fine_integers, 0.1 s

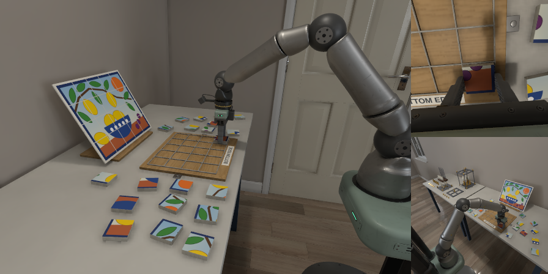R 586 -137 31, 0 0 -100, 1 -100 0, 53. Base. Camera 445 789 415, 20 -90 -38, -97 -23 2
58628,-13660,3141,-31405,-114,2,5297,0,0,0

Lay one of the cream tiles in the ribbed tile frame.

58619,-13664,2858,-31404,-108,4,4043,-14,0,0
